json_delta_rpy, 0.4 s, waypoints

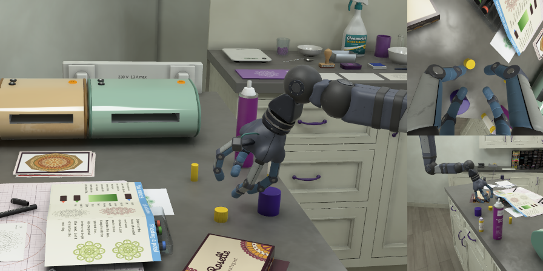R 221 295 88, 29 37 -88, 96 -17 24, 52, tips 0 -34 146, 34 0 146, 0 34 147, -34 0 146. Base. Camera -1001 613 619, 93 -19 -33, -18 -98 5

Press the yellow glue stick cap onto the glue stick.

{"arm": {"position": {"x": -2.5, "y": 17.4, "z": -4.7}, "rotation": {"roll": 0.0, "pitch": -0.1, "yaw": 2.2}, "grip": 0.34, "thumb": {"thumb_x": 0.0, "thumb_y": 0.1, "thumb_z": 0.0}, "index": {"index_x": 0.2, "index_y": 0.0, "index_z": 0.0}, "middle": {"middle_x": 0.0, "middle_y": -0.1, "middle_z": -0.5}, "ring": {"ring_x": -0.2, "ring_y": 0.0, "ring_z": 0.0}}, "base": {"forward": -0.1, "left": -0.1, "turn_left": 0.0}}
